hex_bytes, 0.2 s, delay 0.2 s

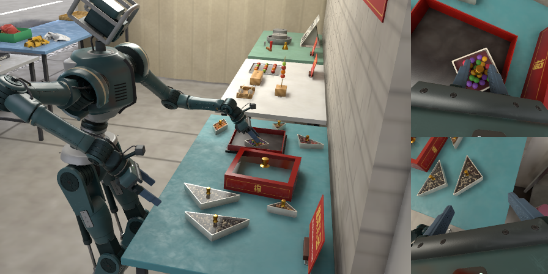R -136 696 1149, 69 70 18, 25 -1 -97, 110. L 270 840 1896, 68 74 -3, -5 1 -100, 36. Base. Camera 903, 1 41 91, 100 -3 0

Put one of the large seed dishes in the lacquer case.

8008008008008008000008A58876FA800800800ACA800800800
